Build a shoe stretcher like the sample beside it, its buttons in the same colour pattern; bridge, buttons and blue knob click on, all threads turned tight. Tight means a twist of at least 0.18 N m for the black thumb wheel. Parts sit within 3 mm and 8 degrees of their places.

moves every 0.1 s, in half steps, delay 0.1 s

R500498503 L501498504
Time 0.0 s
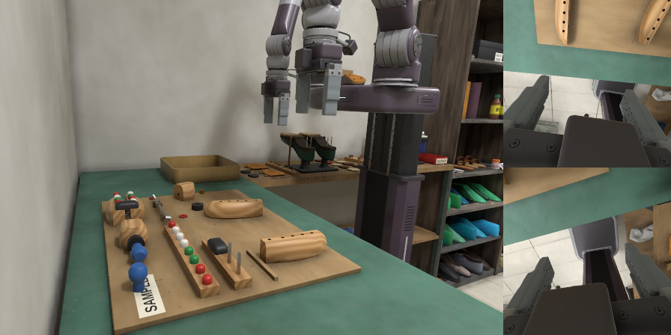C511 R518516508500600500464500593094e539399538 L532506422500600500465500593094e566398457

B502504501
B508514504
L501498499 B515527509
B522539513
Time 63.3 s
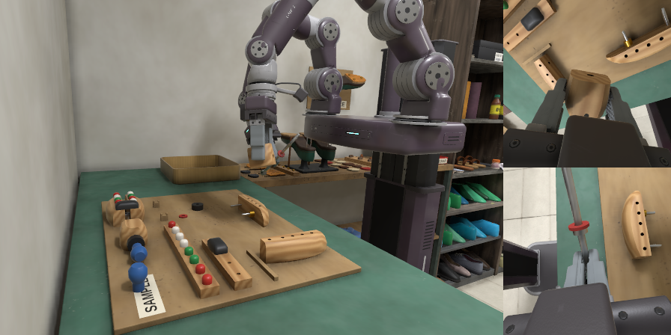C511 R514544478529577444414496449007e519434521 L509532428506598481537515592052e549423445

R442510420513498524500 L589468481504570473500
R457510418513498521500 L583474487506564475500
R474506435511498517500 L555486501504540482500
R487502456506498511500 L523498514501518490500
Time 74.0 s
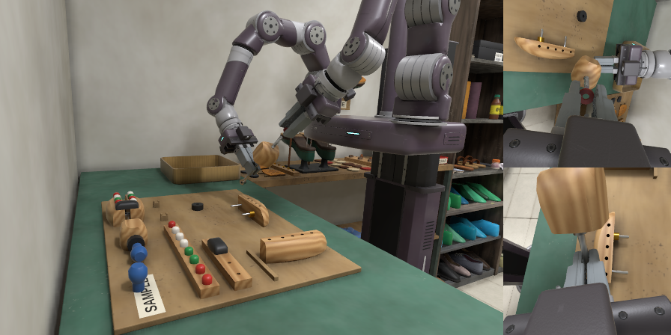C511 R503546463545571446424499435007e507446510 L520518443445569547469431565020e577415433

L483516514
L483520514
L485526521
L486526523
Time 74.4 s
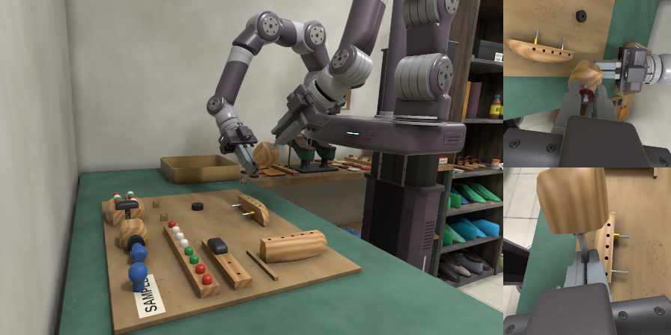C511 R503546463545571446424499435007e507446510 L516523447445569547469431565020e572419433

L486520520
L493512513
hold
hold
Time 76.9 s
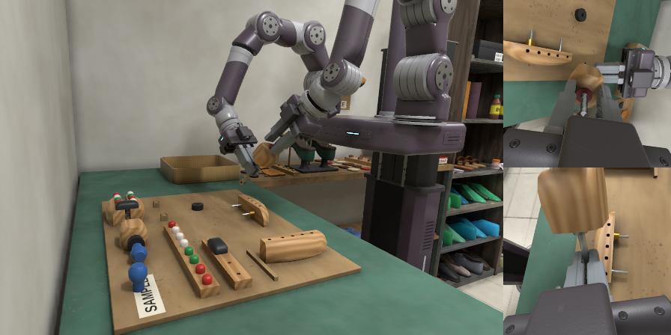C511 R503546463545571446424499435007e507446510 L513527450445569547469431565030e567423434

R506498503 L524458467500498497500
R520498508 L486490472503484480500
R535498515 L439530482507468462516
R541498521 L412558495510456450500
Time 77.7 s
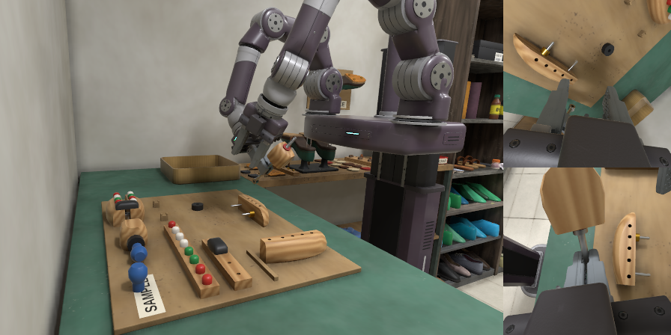C511 R512546468545571446424499435007e511443512 L494537445464588532417455533046e552425435

L432556528497448466500
L438552531494450469500
R503496500 L441552540493448470500
L442552544489446472500
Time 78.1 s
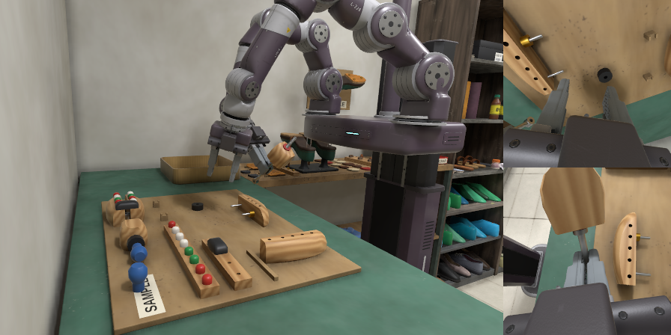C511 R512546468545571446424499435007e511443512 L482548450478596520403477504046e536437443

L442558547486442472500
L442564547484438473500
L455560537484448479500
L475546523489468489500
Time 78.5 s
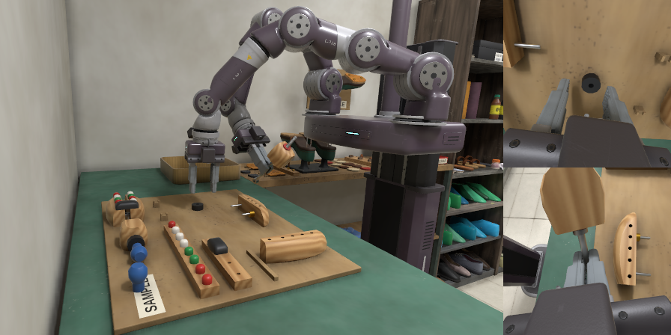C511 R512546468545571446424499435007e511443512 L468562461497600504408499461046e525458454

L489528511494486497500
hold
hold
hold
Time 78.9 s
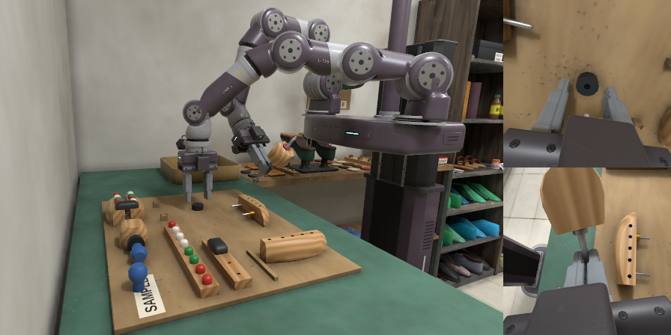C511 R512546468545571446424499435007e511443512 L465568463500600500412500452046e522470458

hold
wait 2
R503498497
hold
hold
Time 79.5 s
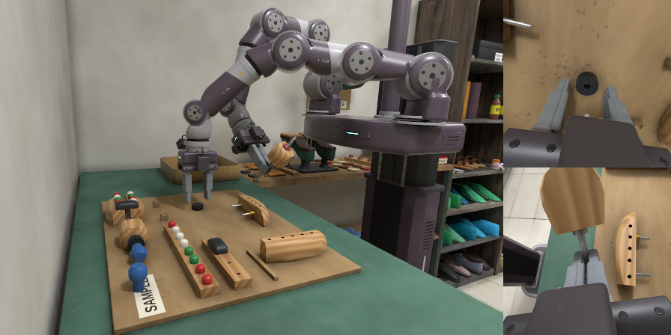C511 R512546467545571446424499435007e511443512 L465567463500600500412500452046e522470458

L503502500
L503518500500502500500
L503534500500506500500
L501528499
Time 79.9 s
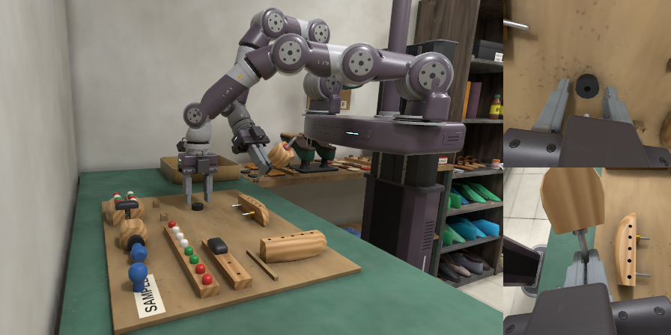C511 R512546467545571446424499435007e511443512 L465570463500600500412500453046e522471458

L503514497500502500460
L501502499500500500460
L503500500500500500466
hold
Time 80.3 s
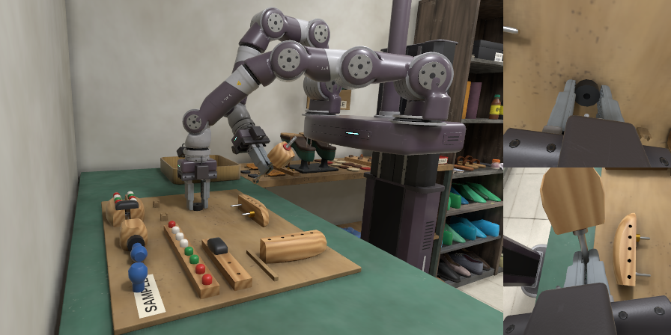C511 R512546467545571446424499435007e511443512 L465573463500600500411500454031e522475458

hold
L504492501
R499496499 L506480494
R486496492 L511448469
R470498485 L520420438
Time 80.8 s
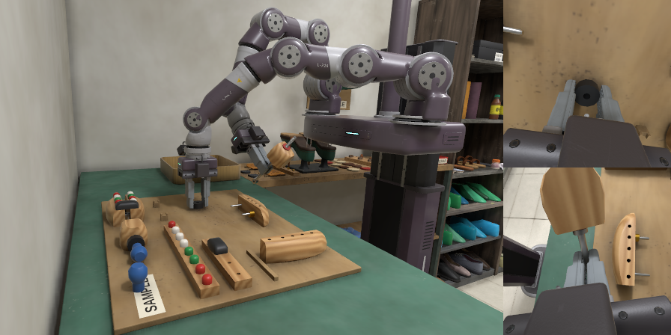C511 R511546467545571446424499435007e511443512 L466571462500600500411500455031e522474458

R462498479 L527418411
R462498479 L532430394
R479498487 L535438388
L535440388
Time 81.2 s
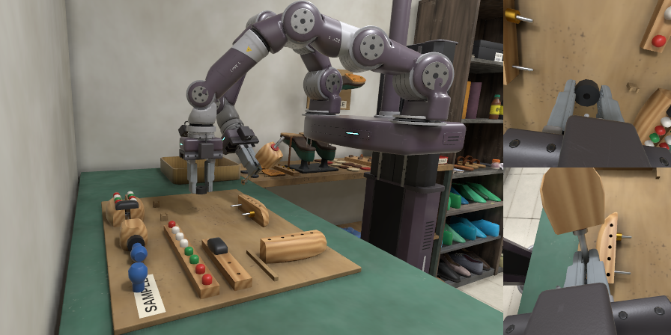C511 R504546464546571446424499435007e508445510 L470557446500600500411500455031e526457448

R503496500 L535440394501490501500
L534444407504478504500
L532452428511456506500
L534456446517436508500
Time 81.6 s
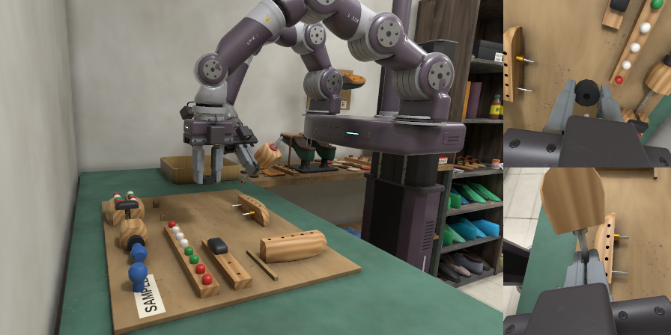C511 R503546463545571446424499435007e508445510 L477544422497600503417499445031e532445435

L541458467521428507500
L547456481524426507500
L551456497527426504500
L554458508528426500500
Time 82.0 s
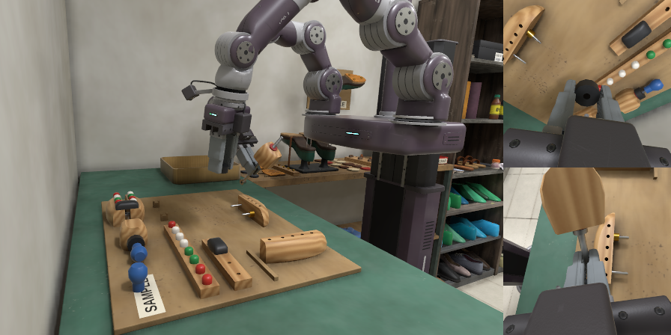C511 R503546463545571446424499435007e507446510 L486535416487598515456508410031e542435428

R501498501 L557462520531428497500
L555464527533430496500
L555466530534430494500
L555466532537432491500
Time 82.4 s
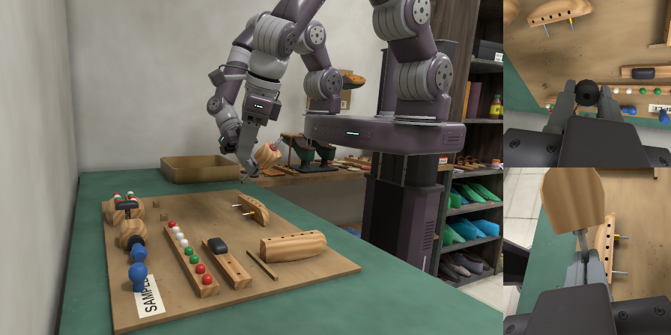C511 R503546463545571446424499435007e507446510 L497527420476593527508529405031e553424426

L554466534540434491500
L554466534542434489500
L555466532542436486500
L555466532544438484500
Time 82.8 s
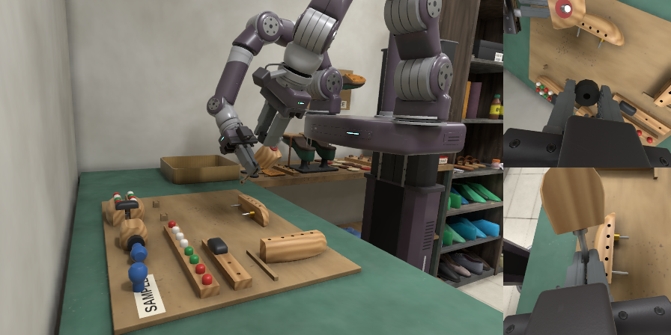C511 R503546463545571446424499435007e507446510 L508520426466586538553551433031e564417427

L554466534547440481500
L554466537548442480500
L551470539549446479500
L545476539545452480500
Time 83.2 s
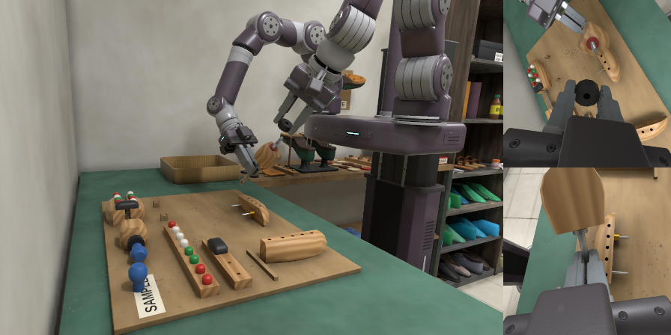C511 R503546463545571446424499435007e507446510 L519513433457577548581556482031e574411429

L528492537531470486500
L511506531516486493500
L501508518
L500502508
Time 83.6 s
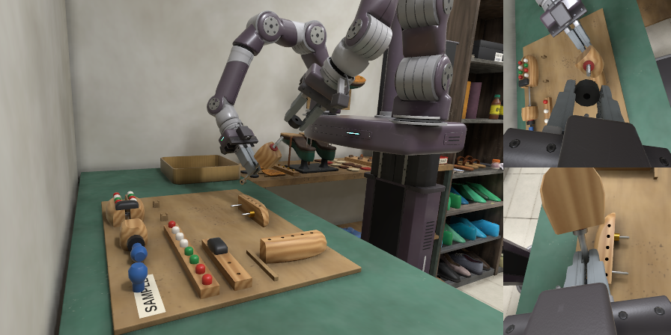C511 R503546463545571446424499435007e507446510 L524512440454571553586549509031e577410430

hold
hold
hold
hold
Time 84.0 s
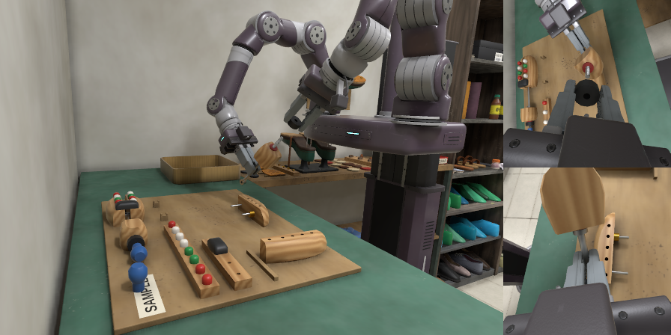C511 R503546463545571446424499435007e507446510 L524512440454571553586550509031e577410430

hold
R500498503
hold
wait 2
L494512509
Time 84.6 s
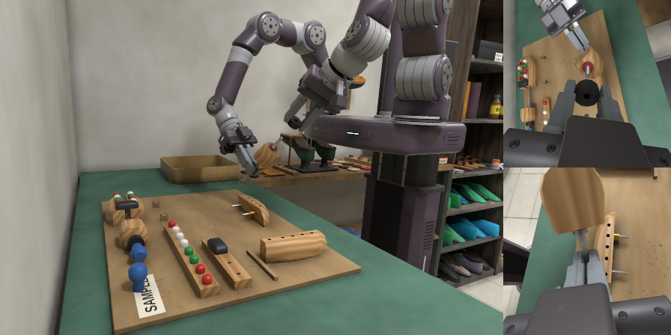C511 R503546463545571446424499435007e507446510 L524512440454571553586550509031e576410430

L487526516
L480534520500502500500
L479534521
L483526523
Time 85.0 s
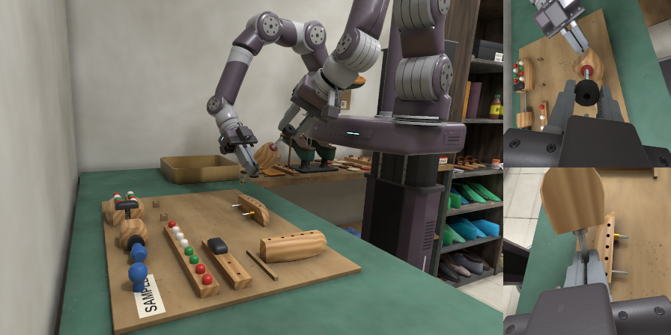C511 R503546463545571446424499435007e507446510 L521518443455571554587549508031e571413428

L490516521
L492516520
L487520518
L483524520
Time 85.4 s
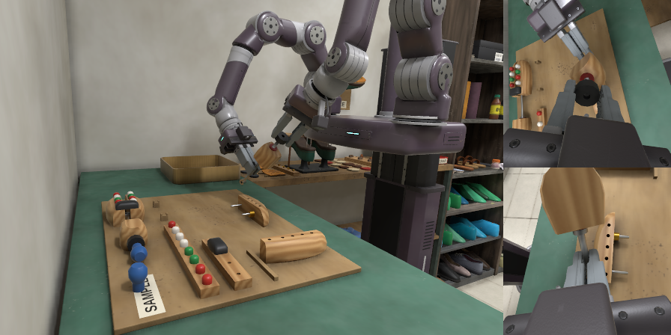C511 R503546463545571446424499435007e507446510 L518523447455571554587549508031e566416428

L484522518497504506500
L493514513479534527500
L499502504458566551500
L503500503445582564500
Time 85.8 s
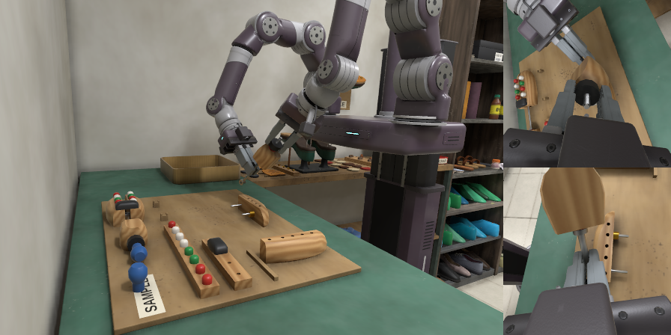C511 R502547463545571446424499435007e507446510 L515527450454570554583556497031e560420428

L503500503442586567500
L501500501444584565500
L500500503444586565500
L501500501444586565500
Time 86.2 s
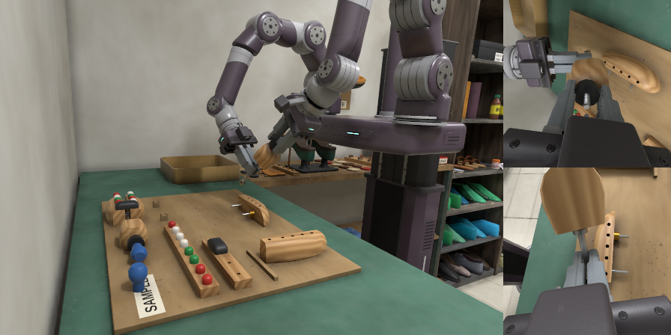C511 R503547463545571446424499435007e507446510 L515527450454570554519568429031e562420429

L501500501444586565500
L501502501444586565500
L501502501442586567500
L501500501444584565500
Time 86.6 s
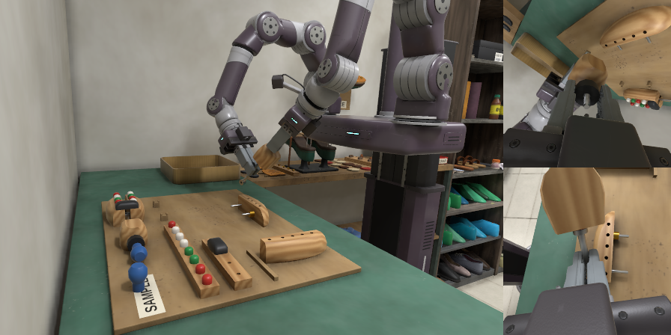C511 R503547463545571446423499436007e507446510 L515527450454570555444526421031e564421430

L501500501442584564500
L501500501441584565500
L501500501444584565500
L501500501444586565500
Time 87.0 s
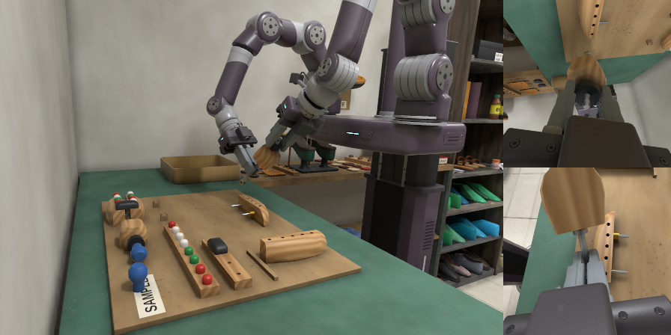C511 R503547463545571446424499436007e507446510 L515527450454570554412472462031e566422432

L501500501444584565500
L501502501444586565500
L501500501444586565500
L501500501442584567500
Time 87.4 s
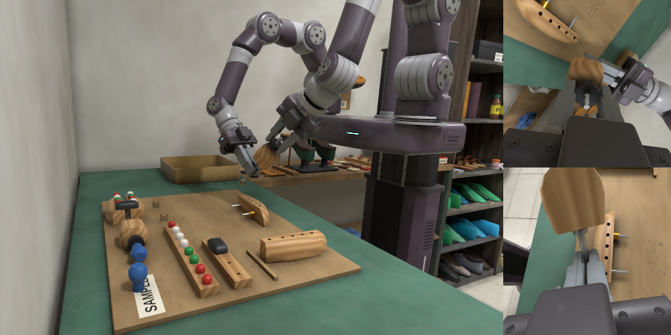C511 R503547463545571446423499436007e507446510 L515527450454570555443430542031e570425433

L501500501441584565500e509508508
L501500501441586565500e500502503
L499502501442584564500e497500500
L499502501442586567500e499502501
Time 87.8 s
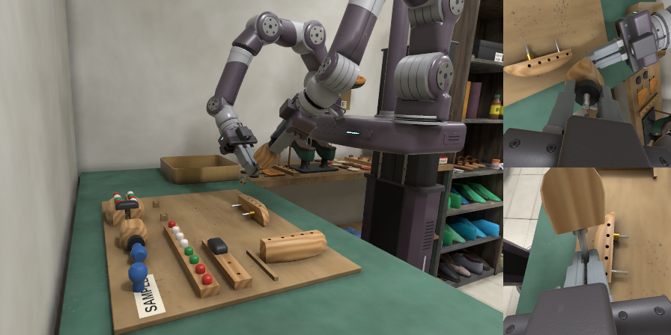C511 R503546463545570445424499436007e507446510 L515527450454570555516446583031e572426435

L501500501442584567500e500502503
L501500501441584565500
L501500501445580561512
L501500501465550538500
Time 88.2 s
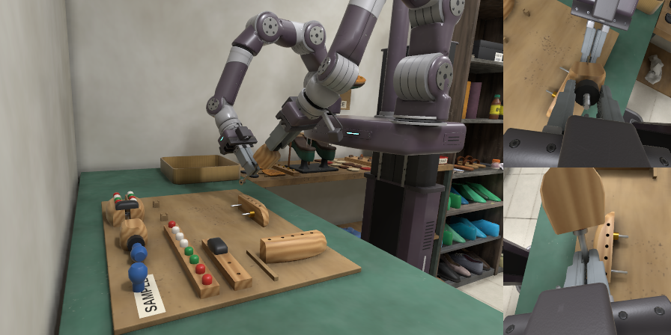C511 R503546463545570445424499435007e507446511 L515527450455570555578502562031e573426435

hold
L500498500497502503500
L501498501504494496500
L503498500523464474500
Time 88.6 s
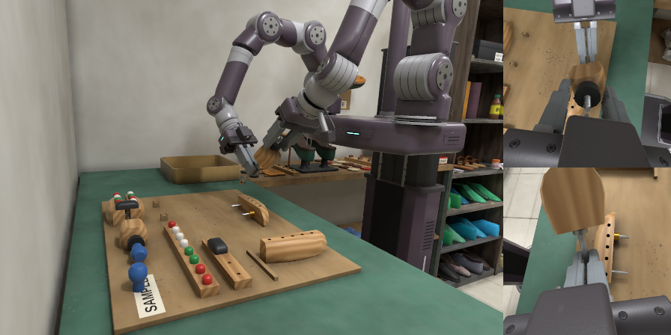C511 R503546463545571446424499435007e507446510 L514527451454571554585517549043e574428436

L503500500542434449500
L501498501554420438500
L501498501556416435500
L501498501556414435500
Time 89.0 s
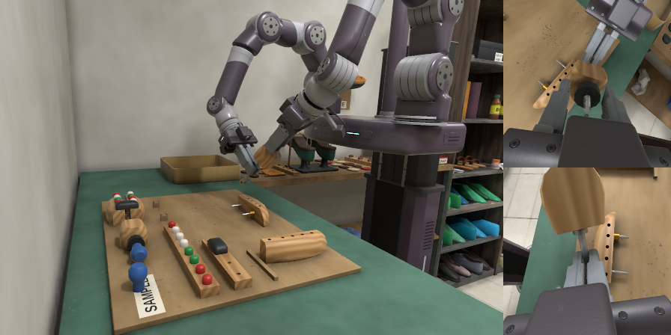C511 R503546463545571446424499435007e507446510 L515527451454571554551470581043e572426435

L501498501555416436500
L501498501555416436500
L503500500556414435500
L503500500556414435500
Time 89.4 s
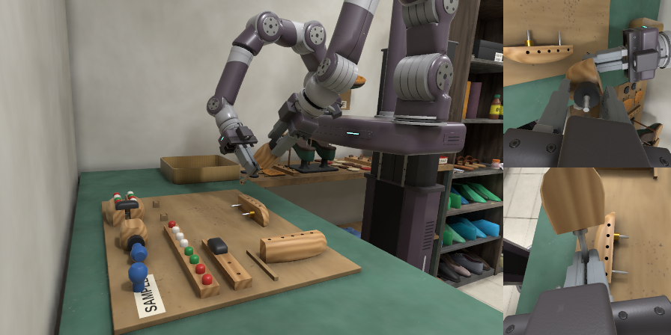C511 R503546463545571446424499435007e507446510 L515527451454571554475432568043e568424433

L501498501556416435500
L501498501555416436500
L501498501555416436500
L501498501555416436500
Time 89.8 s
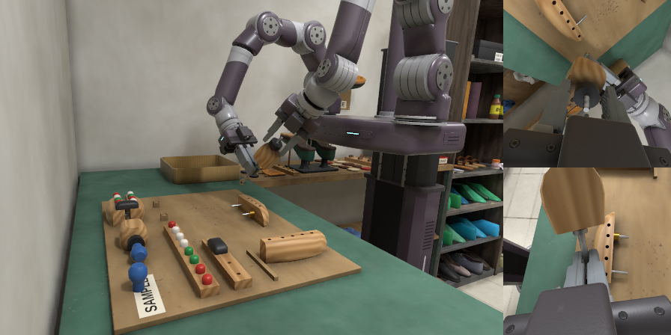C511 R503546463545571446424499435007e507446510 L515527451454571554418443505043e565422431

L501498501556416435500
L501498501556416435500
L503500500555416436500
L503500500555414436500
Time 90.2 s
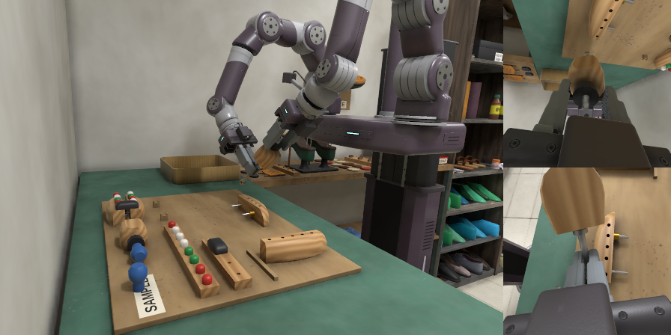C511 R503546463545571446424499435007e507446510 L515527451455571555421497439043e563421430

L501498501556414435500
L501498501556416435500
L501498501555416433500
L501498501554416435500
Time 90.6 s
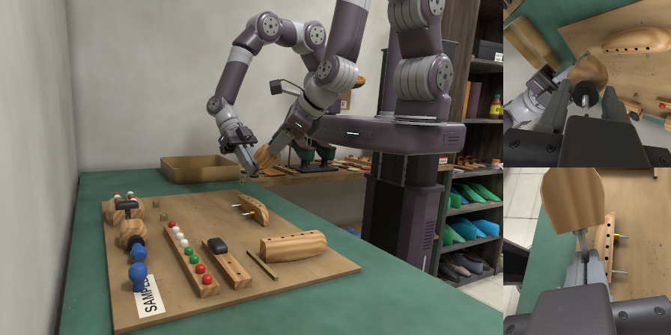C511 R503546463545571446424499435007e507446510 L515527451455570555482553417043e561421429

L501498501555414436500
L504498501555414436500
L503498500556416435500
L501500501556416435500
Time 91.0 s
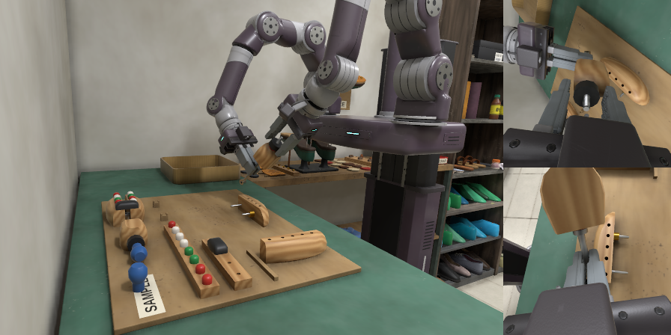C511 R503546463545571446424499435007e507446510 L515527451454571554557570457043e560420429

L501500501551422440500
L501498501532450462500
hold
hold
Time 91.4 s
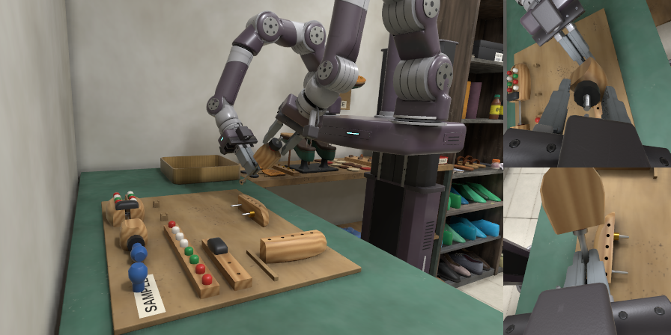C511 R503546463545571446424499435007e507446510 L515527451454570554586550509043e559420428

L503498500500500500500
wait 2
L501500501500500500460
L501500501500500500460
L503498503500500500460
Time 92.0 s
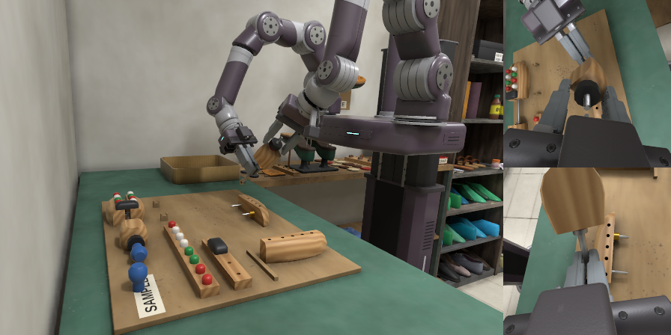C511 R503546463545571446424499435007e507446510 L515527450454570554587549509043e559420428

hold
L501498501496506504500
L501498501476536527500
L501498501456566552500
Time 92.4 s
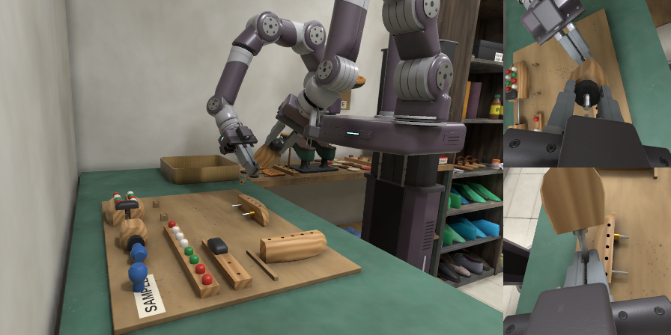C511 R503546463545571446424499435007e507446510 L515527451454571554586550507031e559420428

L501498501446580562500
L503500500444584565500
L503500500444586565500
L503500500444586565500e500502500
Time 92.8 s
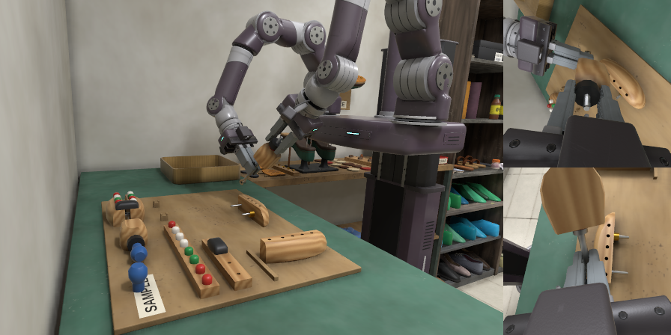C511 R503546463545571446424499435007e507446510 L514527451454570554547571447031e560420429

L501498501444584565500
L503500503444584565500
L504500501442584564500
L503500500444584562500
